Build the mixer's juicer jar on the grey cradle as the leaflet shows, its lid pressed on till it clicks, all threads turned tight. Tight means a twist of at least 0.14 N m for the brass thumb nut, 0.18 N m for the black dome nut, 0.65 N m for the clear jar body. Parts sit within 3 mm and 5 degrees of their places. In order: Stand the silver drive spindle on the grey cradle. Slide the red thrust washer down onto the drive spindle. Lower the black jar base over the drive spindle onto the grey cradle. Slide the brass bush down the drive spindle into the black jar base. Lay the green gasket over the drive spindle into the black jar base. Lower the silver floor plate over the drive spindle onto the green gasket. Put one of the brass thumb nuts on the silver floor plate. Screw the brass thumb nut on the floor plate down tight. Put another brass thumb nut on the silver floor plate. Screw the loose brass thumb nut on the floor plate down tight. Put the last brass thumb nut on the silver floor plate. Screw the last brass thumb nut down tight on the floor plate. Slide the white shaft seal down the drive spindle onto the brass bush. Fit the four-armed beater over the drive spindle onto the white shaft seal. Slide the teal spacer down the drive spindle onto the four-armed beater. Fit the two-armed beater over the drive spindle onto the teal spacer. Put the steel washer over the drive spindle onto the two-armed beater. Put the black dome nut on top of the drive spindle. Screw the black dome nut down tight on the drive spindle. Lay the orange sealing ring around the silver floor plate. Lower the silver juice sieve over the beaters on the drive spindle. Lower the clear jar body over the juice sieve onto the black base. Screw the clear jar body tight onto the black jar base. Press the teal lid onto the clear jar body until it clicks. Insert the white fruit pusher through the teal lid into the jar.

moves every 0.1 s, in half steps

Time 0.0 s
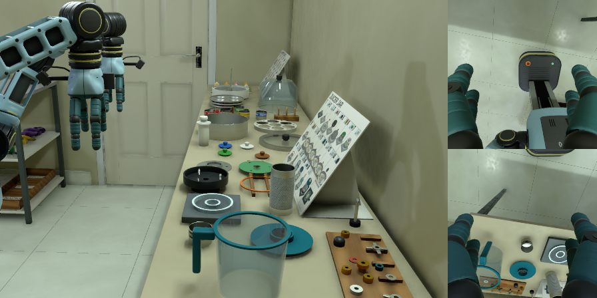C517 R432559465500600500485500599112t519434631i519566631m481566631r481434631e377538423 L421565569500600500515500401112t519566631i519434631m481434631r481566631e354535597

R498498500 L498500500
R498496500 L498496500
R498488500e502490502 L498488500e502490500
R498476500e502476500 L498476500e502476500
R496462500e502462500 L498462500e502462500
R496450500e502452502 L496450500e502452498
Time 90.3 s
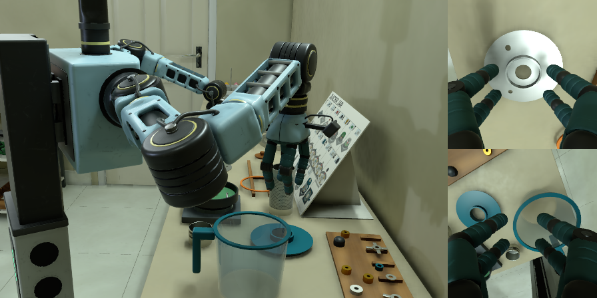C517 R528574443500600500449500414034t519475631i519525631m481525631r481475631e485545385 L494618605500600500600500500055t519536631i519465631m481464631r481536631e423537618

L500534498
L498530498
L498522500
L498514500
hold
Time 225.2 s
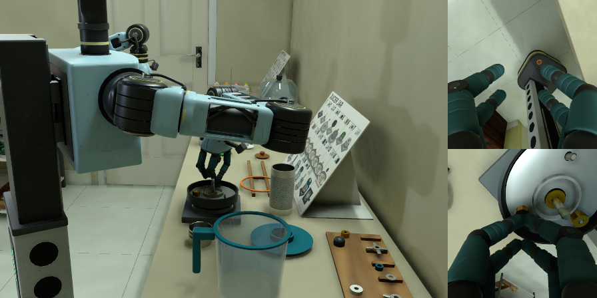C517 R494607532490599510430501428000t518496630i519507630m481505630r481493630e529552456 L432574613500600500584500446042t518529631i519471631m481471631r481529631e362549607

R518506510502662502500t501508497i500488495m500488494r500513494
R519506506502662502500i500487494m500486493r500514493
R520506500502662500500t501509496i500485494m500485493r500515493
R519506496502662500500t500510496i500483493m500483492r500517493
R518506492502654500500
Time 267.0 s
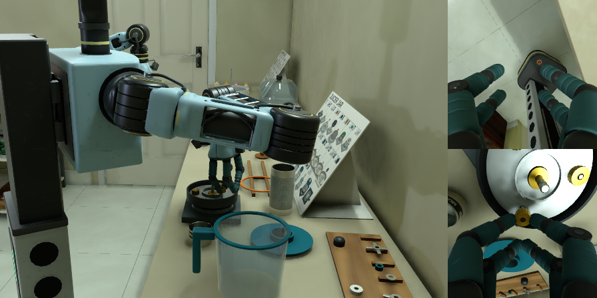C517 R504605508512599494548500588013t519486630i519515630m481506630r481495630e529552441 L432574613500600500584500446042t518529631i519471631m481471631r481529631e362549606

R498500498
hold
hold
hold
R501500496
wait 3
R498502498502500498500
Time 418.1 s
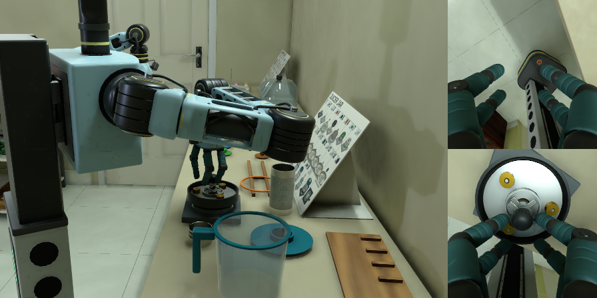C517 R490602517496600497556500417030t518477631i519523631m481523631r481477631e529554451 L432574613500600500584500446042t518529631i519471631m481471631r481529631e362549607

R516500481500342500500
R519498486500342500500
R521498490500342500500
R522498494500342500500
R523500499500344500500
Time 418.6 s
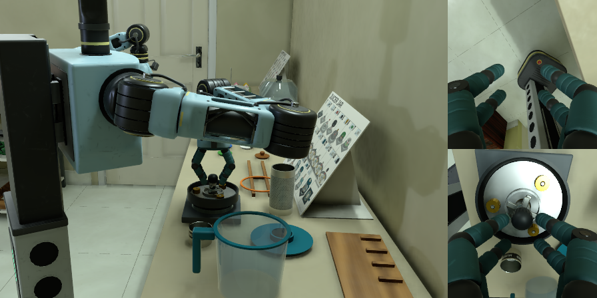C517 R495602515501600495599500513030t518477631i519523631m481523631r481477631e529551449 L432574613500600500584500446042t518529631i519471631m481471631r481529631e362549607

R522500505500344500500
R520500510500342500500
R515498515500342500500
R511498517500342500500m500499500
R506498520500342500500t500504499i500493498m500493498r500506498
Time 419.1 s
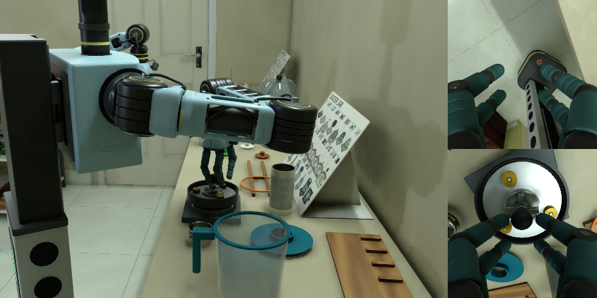C517 R498602518504600498533500594030t518477631i519523631m481523631r481477631e530549450 L432574613500600500584500446042t518529631i519471631m481471631r481529631e362549607

R502500519500350498500t500504500i500495500m500495500r500504500
R501500515500392498500t500504500m500495500r500504500
R499500506500440498500t500503501i500497501m500497501r500503501
R500500500500476500500t500499500i500499500m500499500r500501500
R498500498t500508497i500486495m500487495r500512496e500494502
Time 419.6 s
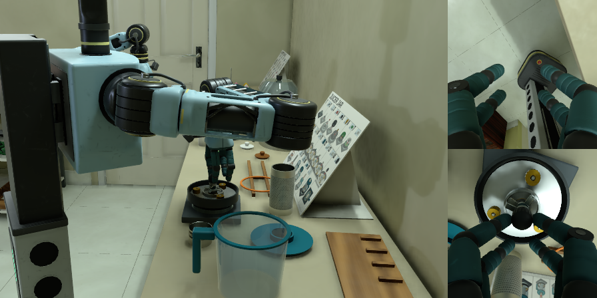C517 R499602520505600501475500597022t518480631i519519631m481516631r481483631e530548451 L432574613500600500584500446042t518529631i519471631m481471631r481529631e362549607

Rt500517492i500474487m500475487r500524488e500494502
R499500496500508500500t500521490i500469483m500471483r500528484
R500502490500548500500t500519491i500471484m500482489r500519489
R499504484500596500500t500519492i500471485m500484491r500517491
R496506479500632500500r500516492
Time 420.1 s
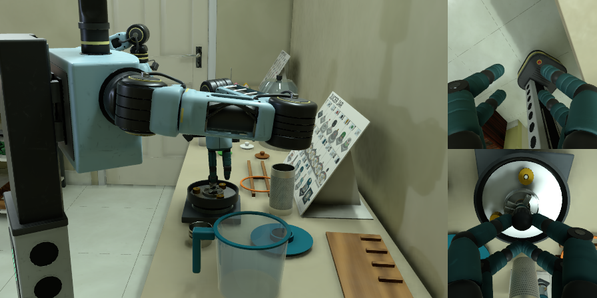C517 R498602519505600500505500600017t518483629i519517630m481504626r481494626e530548450 L432574613500600500584500446042t518529631i519471631m481471631r481529631e362549606

R493506476500650500500t500518493
R489506477500654500500
R486506479500656500500i500472486m500485492
R481506484500658500500t501517494i500473487m500486492r500515492
R478506487498658500500r500514492
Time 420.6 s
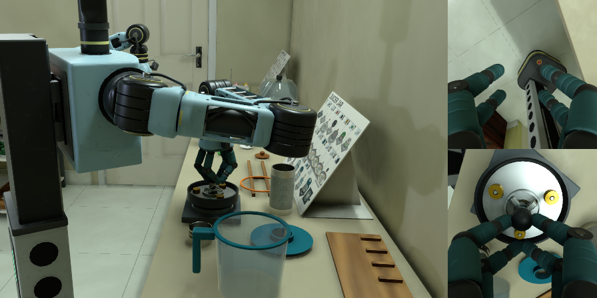C517 R496602515502600496590500543018t518483630i519516630m481505626r481494627e529551449 L432574613500600500584500446042t518529631i519471631m481471631r481529631e362549606

R477504493498658500500
R476506497498658500500t500516494i500475488m500487493r500513493e498514508
R477506501498658500500m500488493r500512493e498512508
R478506508500658500500t500515495i500476489m500488494r500512494
R481506512500656500500m500489494r500511494
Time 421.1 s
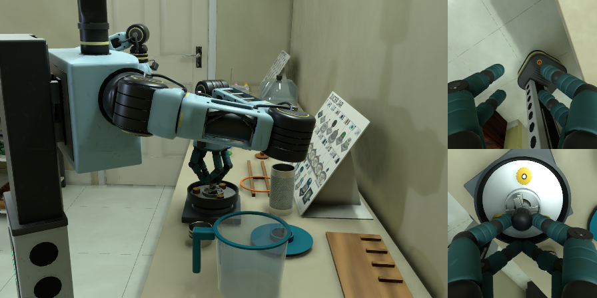C517 R491602516498600497579500438018t518483630i519517630m481505627r481494627e529553450 L432574613500600500584500446042t518529631i519471631m481471631r481529631e362549607

R485506515500656502500
R490506518500658502500i500477490
R494506519500658502500t500514495m500489495r500511495
R500506520500658502500r500510495
R504506521500658502500m500490495
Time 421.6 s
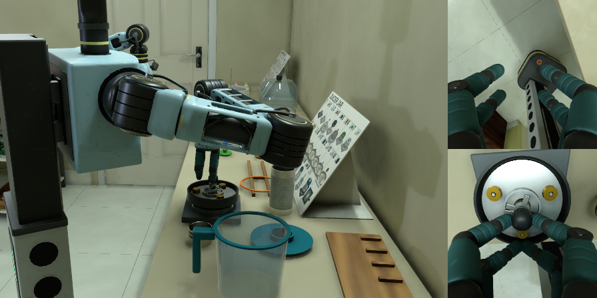C517 R490602520496600501481500402018t518483630i519517630m481505627r481494627e528557452 L432574613500600500584500446042t518529631i519471631m481471631r481529631e362549607

R508506520500658500500
R513506517500656500500i500478490r500510495
R518506512502656500500
R521506509502656500500
R522506503502658500500t500513495i500479491m500491495r500509495
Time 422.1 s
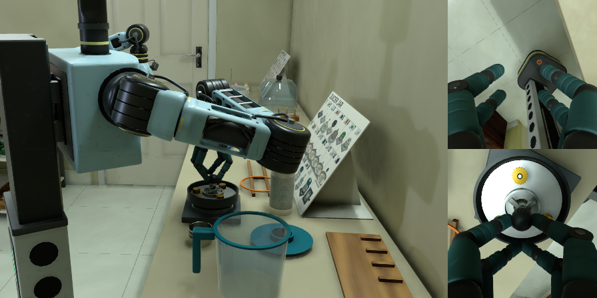C517 R493602523499600504404500472018t518483630i519517630m481505627r481494627e527560453 L432574613500600500584500446042t518529631i519471631m481471631r481529631e362549607

R523506499502658500500
R522506494502658500500t500513496e498512491
R521506490502650500500e495514493
R516506491500608500500
R508506493500562500500
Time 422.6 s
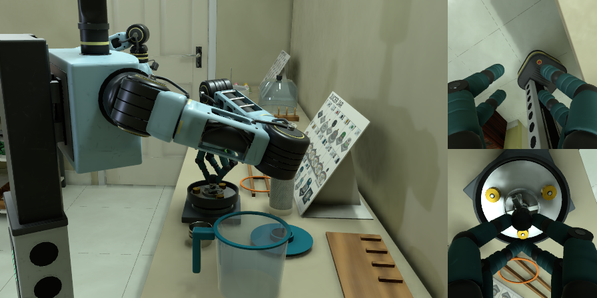C517 R497602522503600504423500563018t518483630i519517630m481505627r481493627e527563452 L432574613500600500584500446042t518529631i519471631m481471631r481529631e362549607

hold
R501506496
hold
hold
R500500498t500507498i500489496m500496498r500504498
R498496498500490498500t500499500i500499500m500501500r500501500
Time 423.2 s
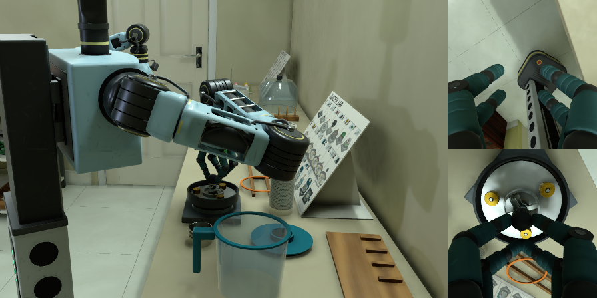C517 R497602522503600503427500569019t518482630i519517630m481505627r481493627e526563452 L432574613500600500584500446042t518529631i519471631m481471631r481529631e362549607

R494496501500450498500t500498500i500502500m500502500r500498500
R487496505502402500500t500496500i500504500m500504500r500496500
R481498504502368500500t500497500r500496500
R477498503500350500500m500503500
R476498497500346500500m500509502r500492502
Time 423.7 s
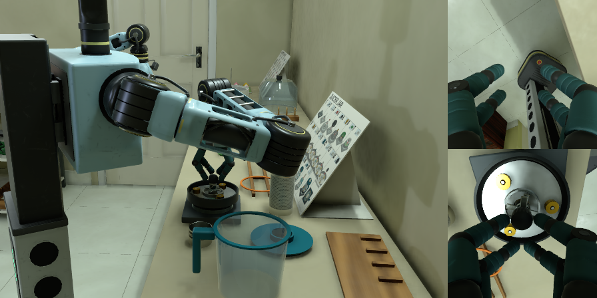C517 R494602523500600505400500502027t518478630i519521631m481510627r481489628e527561453 L432574613500600500584500446042t518529631i519471631m481471631r481529631e362549607

R477498493500344500500i500501500m500511503r500491502
R478500487500344500500m500511503r500491503
R481500484500344500500i500501500r500493502
R486500481500342500500m500505501
R489500477500342500500t500499501m500503501
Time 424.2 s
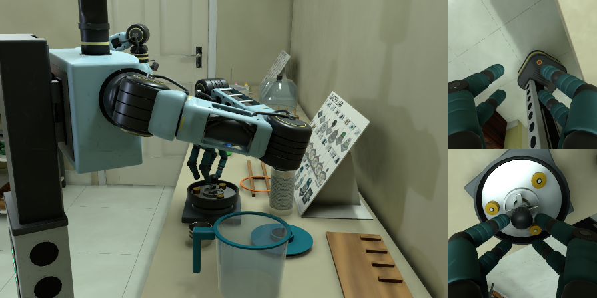C517 R490602521496600502453500412028t518478630i519522631m481522630r481478631e528558453 L432574613500600500584500446042t518529631i519471631m481471631r481529631e362549607

R493498476500344500500
R497498475500344502500
R503500474500344502500
R509500475500342500500
R513500478500342500500
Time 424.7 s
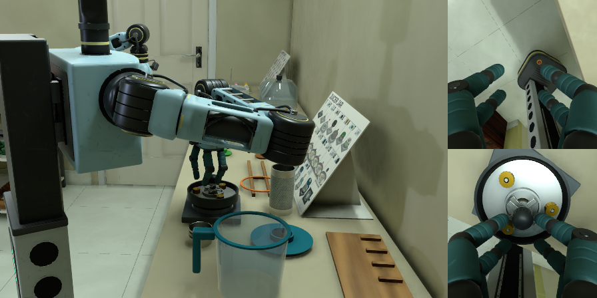C517 R490602516496600497557500418030t518477631i519522631m481523631r481478631e528555451 L432574613500600500584500446042t518529631i519471631m481471631r481529631e362549607

R516498483500344500500
R519498488500344500500
R521500490500344500500
R521500496500344500500
R522500501500344500500
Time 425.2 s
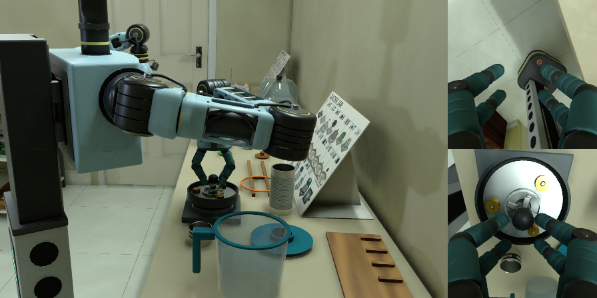C517 R495602515501600495599500513030t518477631i519522631m481523631r481478631e529553449 L432574613500600500584500446042t518529631i519471631m481471631r481529631e362549607

R521498507500342500500
R519500508500342500500
R516500514500342500500
R513500517500344500500t500501500m500499500
R506498520500344500500t500505499i500495499m500493499r500506499
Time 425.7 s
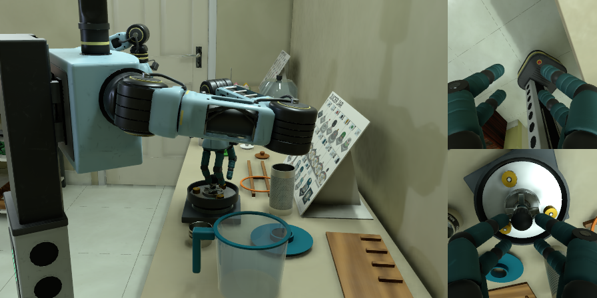C517 R498602518504600498533500594029t518477631i519522631m481523631r481478631e529550450 L432574613500600500584500446042t518529631i519471631m481471631r481529631e362549607

R502498519500352500500t500505500i500496501m500495500r500504501
R499498512500392500500t500505500m500495500
R501500506500438498500t500499500i500500501m500497500r500504500
Rt500508497i500488496m500489496r500512496
Rt500516493i500475488m500477489r500523489
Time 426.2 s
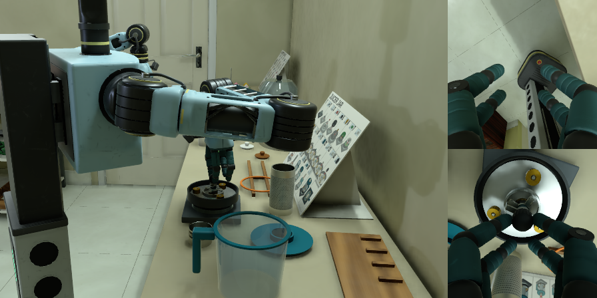C517 R499602520505600501475500597020t518482631i519518631m481512629r481488629e530549451 L432574613500600500584500446042t518529631i519471631m481471631r481529631e362549607

Rt500521491i500469484m500472485r500527485
R499498496500508500500t500518492i500472486m500482490r500518490
R498500489500550500500t500519493i500473487m500485492r500515492
R497504483500596500500t500517493i500474488m500487493r500514493
R496506479502632500500i500475489m500488494r500513494
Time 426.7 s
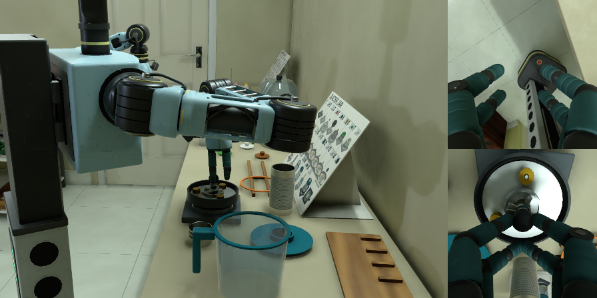C517 R498602519505600499505500600018t518483630i519518630m481505626r481494627e529549451 L432574613500600500584500446042t518529631i519471631m481471631r481529631e362549607

R493506476502650500500t501516494i500476489m500489494r500512494e500506490
R490506478500656500500t501515495i500477490m500489495r500510495e499510494
R486506479500658500500t500514495i500478491m500490495e499510496
R483506484500658500500i500479491m500491496r500509496
R478506487500658500500t500513495i500480492m500492496r500508496
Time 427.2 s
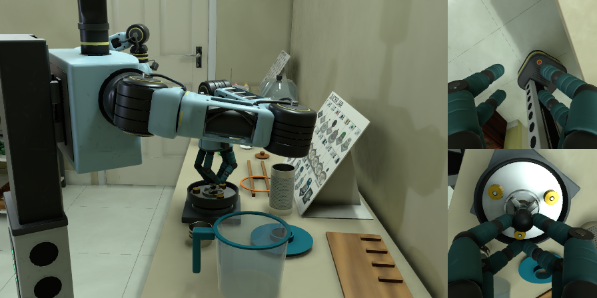C517 R496603515502600496591500542018t518483630i519518630m481506627r481494627e529551449 L432574613500600500584500446042t518529631i519471631m481471631r481529631e362549607

R477506491500656500500i500481492r500507496
R477506495500656500500t500512496i500481493m500493497
R477506501500658502500r500507497
R478506506500658502500
R481506510498658502500
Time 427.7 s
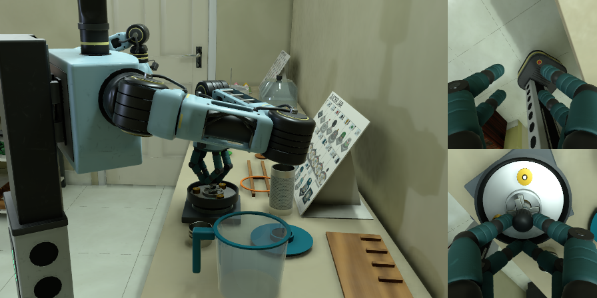C517 R491603516497600497579500438018t518483630i519518631m481506627r481494627e529555450 L432574613500600500584500446042t518529631i519471631m481471631r481529631e362549607

R485506515498658502500
R488506518500658502500i500482493r500506497
R492506519500658500500m500494497
R498506520500656500500
R502506519500656502500
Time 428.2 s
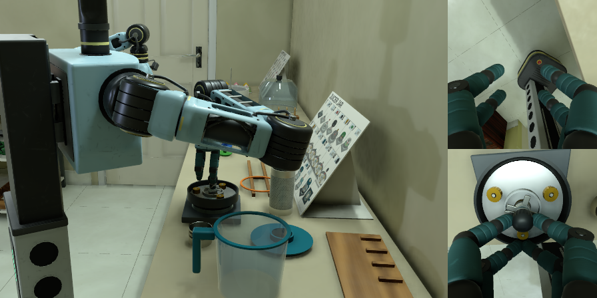C517 R490603520496600501481500402018t518483630i519518630m481506627r481494627e528558452 L432574613500600500584500446042t518529631i519471631m481471631r481529631e362549607

R508506518502656502500
R511506517502658502500
R516506514502658500500
R518506510500658500500
R520506504500658500500
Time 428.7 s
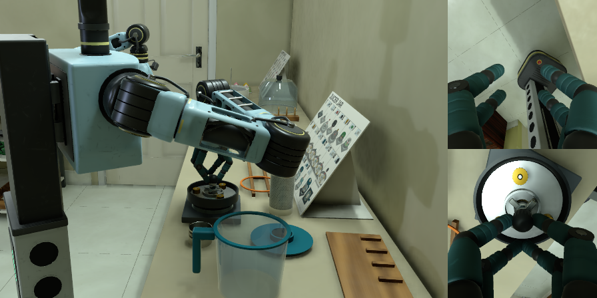C517 R493603523499600504404500472018t518483630i519518630m481506627r481494627e527562453 L432574613500600500584500446042t518529631i519471631m481471631r481529631e362549607

R522506501502658500500
R522506494502658500500
R521506490502650500500
R514506491502608500500
hold
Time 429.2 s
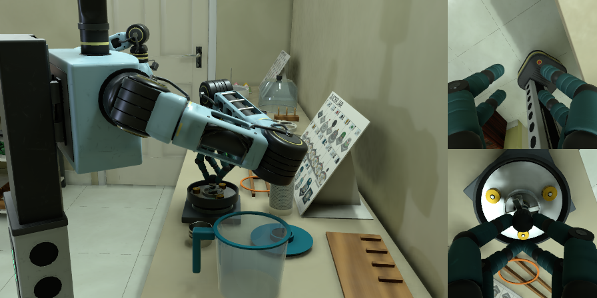C517 R497603522503600504423500564018t518483630i519518630m481506627r481494627e526565452 L432574613500600500584500446042t518529631i519471631m481471631r481529631e362549607

R503506497500524498500
hold
hold
hold
R500506498502500500500
hold
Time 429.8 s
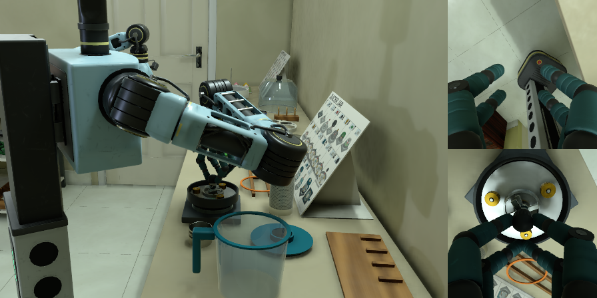C517 R497603522504600503427500568018t518483630i519518630m481506627r481494627e525566452 L432574613500600500584500446042t518529631i519471631m481471631r481529631e362549607

hold
hold
R500500500t500506498i500491497m500497498r500503498
R498496500500492500500t500499500i500500499m500499500r500499500
R493496503500450500500t500498500i500502500m500502500r500498500
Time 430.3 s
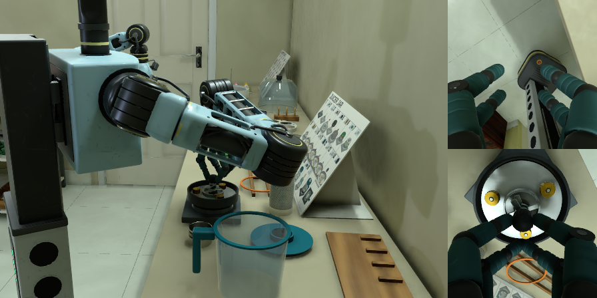C517 R497602522503600503426500567021t518482630i519519630m481506627r481492628e525566452 L432574613500600500584500446042t518529631i519471631m481471631r481529631e362549607

R487496505500404500500t500496500i500504500m500504500r500496500
R481496504500368498500t500496500i500504500m500505500r500496500
R477498501502350498500i500503500
R476500497502346500500t500499500i500501500m500509502r500491502
R477500493500344500500m500510503r500490503
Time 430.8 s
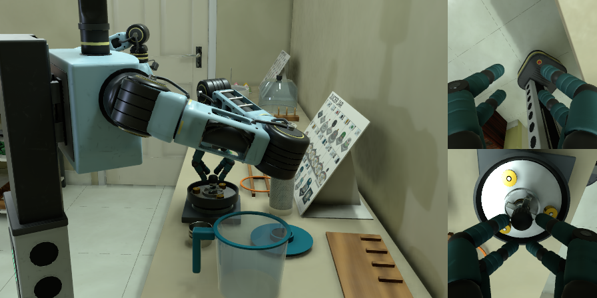C517 R494602523500600505400500491029t518478630i519523631m481512628r481487628e526563453 L432574613500600500584500446042t518529631i519471631m481471631r481529631e362549607

R480500490500344500500t500500501m500510503r500491503
R481498486500344500500r500494502
R484498480500344500500m500504501
R489500477500344500500t500499500
R493500474500344500500
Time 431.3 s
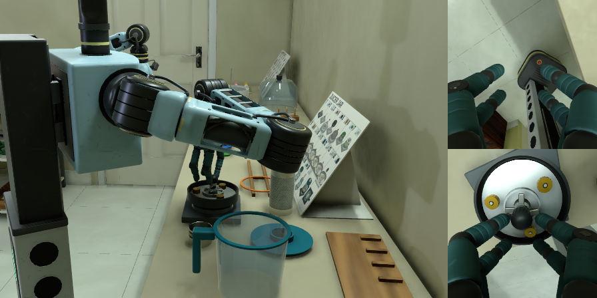C517 R490602520496600501472500404030t518477631i519523631m481522631r481478631e527560453 L432574613500600500584500446042t518529631i519471631m481471631r481529631e362549607

R497500475500344500500r500499500
R503500474500342500500r500499500
R507498477500342500500
R513498478500344500500
R516498481500344500500
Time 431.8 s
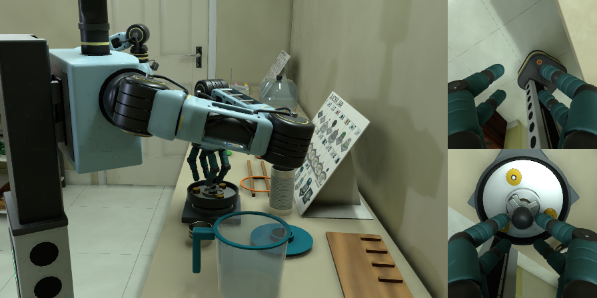C517 R491602516497600497573500432030t518477631i519523631m481522631r481477631e528556451 L432574613500600500584500446042t518529631i519471631m481471631r481529631e362549607

R519500486498344500500
R521500490498344500500
R521500496500344500500
R522500501500344500500
R522500505500342500500
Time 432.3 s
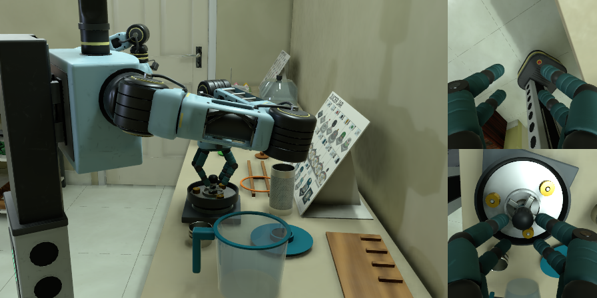C517 R495602515502600496594500534030t518477631i519523631m481522631r481477631e529553449 L432574613500600500584500446042t518529631i519471631m481471631r481529631e362549607

R518498510500342500500
R516498514500344500500
R513498517500344500500i500501500
R508500520500344500500t500505499i500494499m500494499r500507499
R504500519500352500500t500505500i500496500m500496500r500505500
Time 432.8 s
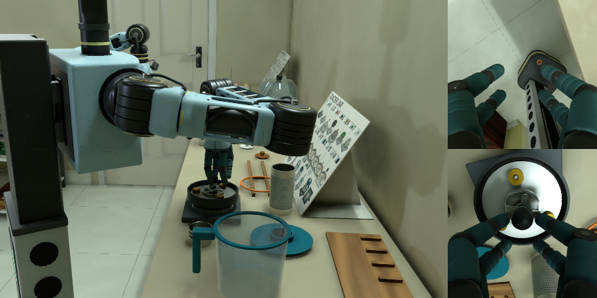C517 R499602519505600499513500599026t518479631i519521630m481520630r481480631e529551450 L432574613500600500584500446042t518529631i519471631m481471631r481529631e362549607

R499500512500392500500t500505500m500496500r500505500
R499500506500438500500t500499501i500497501m500497501r500504501
Rt500504498i500493498m500494498r500507498
Rt500514494i500480492m500481492r500520491
Rt500522490i500470484m500471484r500529483
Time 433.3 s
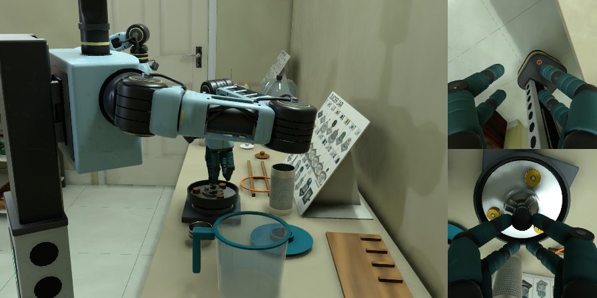C517 R499602520505600501476500597019t518483630i519517630m481508627r481494627e529550451 L432574613500600500584500446042t518529631i519471631m481471631r481529631e362549607

R499498496500508500500t500520491m500476486r500523486
R498500489500550500500i500470485m500482490r500517490
R497504483500596500500t500518493i500472486m500484492r500515492
R496506479500632498500
R493506476500650500500t500517493i500473487m500485492r500514492e500506490
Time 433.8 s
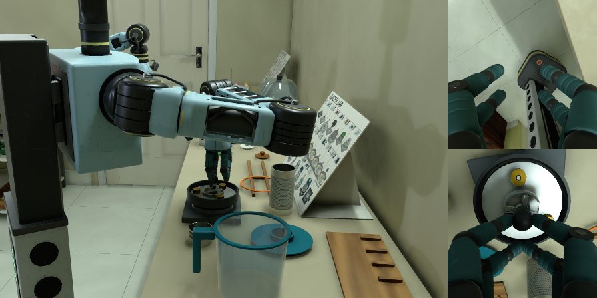C517 R498603518505600499527500596018t518483630i519517630m481506627r481495626e529551450 L432574613500600500584500446042t518529631i519471631m481471631r481529631e362549607

R489506477500656500500t500517494i500474488m500486493r500514493e500508492
R486506479500656500500t501516494i500475489m500487493r500513493e497514495
R483504484500656500500t501515494i500476489m500488493r500512493e496518501
R480504488500656500500t500515495i500477490m500489494r500511494e496520501
R477506493498658500500t500514495i500478490e497520505
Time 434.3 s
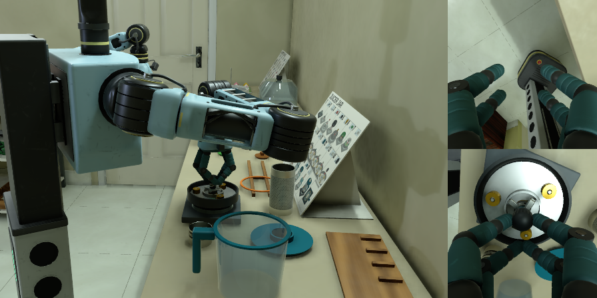C517 R495603515501600496598500521018t518483630i519517630m481506627r481495627e529553449 L432574613500600500584500446042t518529631i519471631m481471631r481529631e362549607

R476506497498658500500
R477506503498658500500i500479491m500490495r500510495
R480504508500658500500
R483506511500658500500
R489506514500658500500
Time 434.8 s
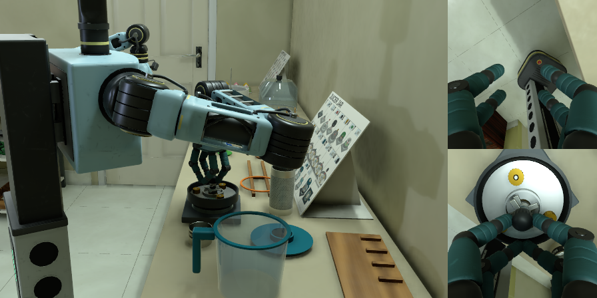C517 R491603516497600497571500429018t518483630i519517630m481506627r481495627e528557450 L432574613500600500584500446042t518529631i519471631m481471631r481529631e362549607

R497506516500656502500
R503506517500656502500t500513495m500491495r500509495
R506506518500658502500t500513496
R510506519500658500500
R513506517500658500500
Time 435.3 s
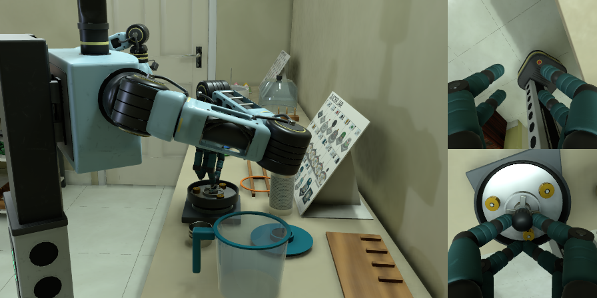C517 R491603520496600502459500409018t518483630i519517630m481506627r481495627e527560452 L432574613500600500584500446042t518529631i519471631m481471631r481529631e362549607

R517506516500658500500
R520506512502658500500
R523506509502658500500i500480492m500492496r500508496
R523506505502656500500e497512495
R525506499502656500500t500512496i500481493m500493497r500507497e501496494
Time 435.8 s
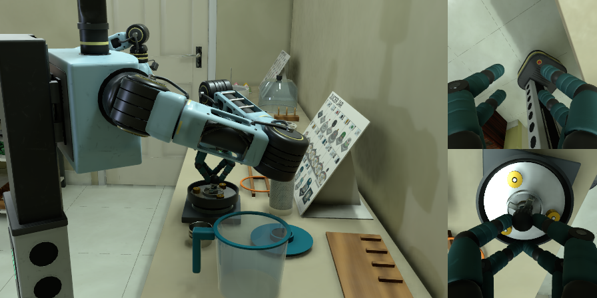C517 R495603523500600505400500495018t518483630i519517630m481506627r481495627e526563452 L432574613500600500584500446042t518529631i519471631m481471631r481529631e362549607

R524506493500656500500t500511496i500482493e504492493
R522506490500650500500m500494497r500506497
R517506489500610498500i500483493
R512506492
hold
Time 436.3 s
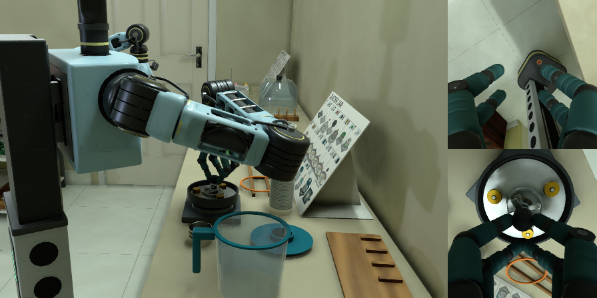C517 R498603522503600503427500568018t518483630i519518630m481506627r481494627e527563451 L432574613500600500584500446042t518529631i519471631m481471631r481529631e362549607

hold
hold
Ri500481493m500493496r500507496
R498504498t500505498i500490497m500496498r500504498
R494498499t499500500i500501500m500500501r500500501
R487496501500474500500t500498500i500502500m500502500r500498500
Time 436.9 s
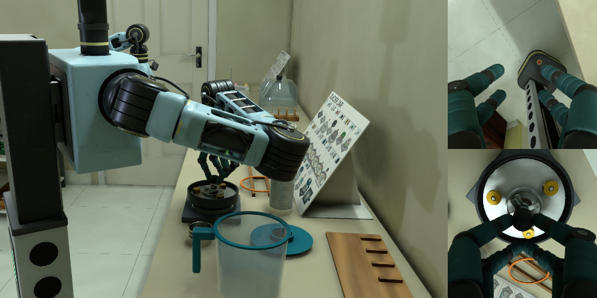C517 R498603522503600503428500569019t518483630i519518630m481507627r481494627e526563451 L432574613500600500584500446042t518529631i519471631m481471631r481529631e362549607

R483496504500426500500t500496500i500504500m500504500r500496500
R478496506502382500500t500496500i500503500m500504500r500496500
R476496505502356500500t500497500
R475498501502348500500i500500501m500508502r500491502
R476498497500346500500m500508502r500491502
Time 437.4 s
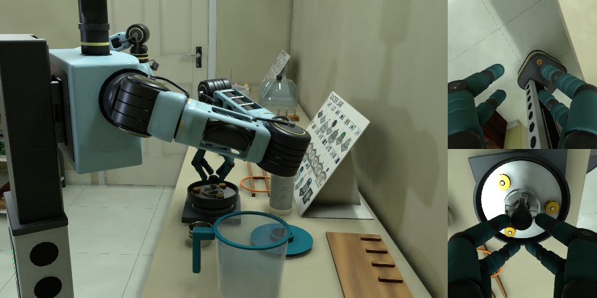C517 R494602523500600505400500503028t518478630i519523630m481512628r481489628e527561453 L432574613500600500584500446042t518529631i519471631m481471631r481529631e362549607

R477500491500344500500m500508502r500491502
R480500488500344500500t501499501i500500501m500506502r500493502
R483500482500344500500i500501500m500505501
R486500479500344500500r500497501
R491498476500344500500r500498501
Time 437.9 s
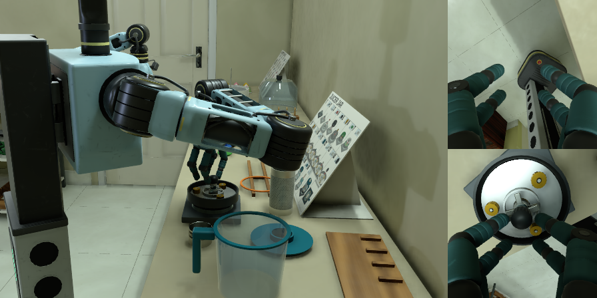C517 R490602521496600502451500413029t519477631i519523631m481522631r481479631e528558453 L432574613500600500584500446042t518529631i519471631m481471631r481529631e362549607

R495498474500344500500
R499500475500342500500
R505500475500342500500
R511500478500342502500
R514498481500344502500
